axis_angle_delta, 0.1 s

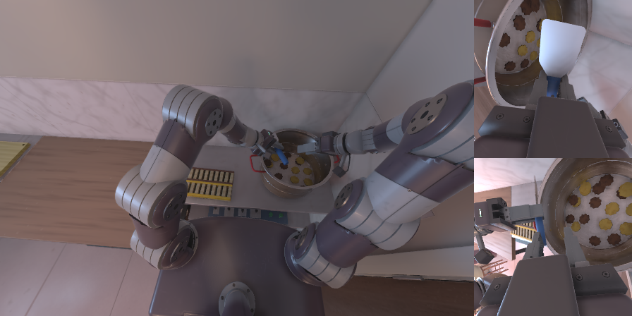R 407 -218 1103, 36 55 -76, 26 -84 -48, 38. L 450 -130 1043, 23 -75 -62, 30 -55 78, 21. Base. Camera 12 5 1616, 55 5 -83, 9 -100 0

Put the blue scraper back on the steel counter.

right position: 0.0 0.0 0.0
left position: 0.3 1.9 0.3; rotation: 0.44 -0.63 -0.64 15.7; gripper: 0.0
base: 0.0 0.0 0.0
